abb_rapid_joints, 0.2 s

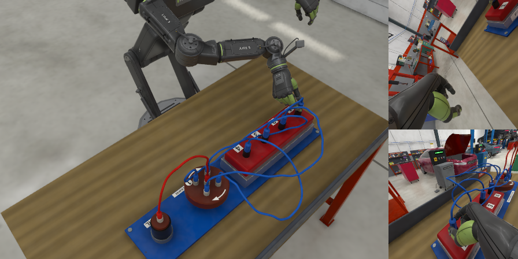R joints 70 4 -81 65 13 -80 144, 684 -2 148, 63 32 -71, 47 -88 1, 0, tips 17 44 121, 15 71 125, 7 45 63, -10 43 56, -22 42 51. L joints 89 73 -85 130 51 -86 50, 433 335 225, 0 33 -94, -100 1 1, 16, tips 15 -25 124, 15 -69 125, 7 -43 74, -10 -40 66, -21 -39 60. Torso joints 444. Base. Camera 1077 -859 1004, -49 44 -76, 67 75 0
T_ROB_R: MoveAbsJ [69.6,4.2,-81.2,65.2,12.8,-80.0,144.0], vmax, fine, tool0;
T_ROB_R: g_MoveTo 0.0;
T_ROB_R: Set_thumb [16.6,44.2,120.5];
T_ROB_R: Set_index [15.2,71.2,125.2];
T_ROB_R: Set_middle [6.7,44.7,63.0];
T_ROB_R: Set_ring [-10.0,43.1,55.8];
T_ROB_R: Set_little [-21.8,41.6,51.0];
T_ROB_L: MoveAbsJ [88.6,73.0,-85.3,130.2,51.3,-86.2,50.5], vmax, fine, tool0;
T_ROB_L: g_MoveTo 16.4;
T_ROB_L: Set_thumb [15.0,-24.6,124.2];
T_ROB_L: Set_index [14.8,-68.9,125.0];
T_ROB_L: Set_middle [6.6,-43.1,73.7];
T_ROB_L: Set_ring [-9.6,-39.9,66.3];
T_ROB_L: Set_little [-21.0,-39.2,59.6];
Set_torso [444.1];
Set_base [0.0,0.0,0.0];

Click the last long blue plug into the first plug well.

T_ROB_R: MoveAbsJ [68.8,3.9,-81.3,64.4,12.5,-79.3,144.5], vmax, fine, tool0;
T_ROB_R: Set_thumb [22.6,77.2,97.5];
T_ROB_R: Set_index [24.0,21.7,101.6];
T_ROB_R: Set_middle [6.7,44.7,62.9];
T_ROB_R: Set_ring [-10.1,43.4,55.6];
T_ROB_R: Set_little [-21.3,41.4,51.5];
T_ROB_L: MoveAbsJ [88.5,73.0,-85.3,130.1,51.3,-86.2,50.5], vmax, fine, tool0;
T_ROB_L: Set_thumb [15.3,-24.4,124.2];
T_ROB_L: Set_index [14.5,-69.1,124.8];
T_ROB_L: Set_middle [6.5,-43.9,73.3];
T_ROB_L: Set_ring [-9.7,-39.9,66.4];
T_ROB_L: Set_little [-21.6,-39.1,59.1];
Set_base [0.1,-0.1,0.0];
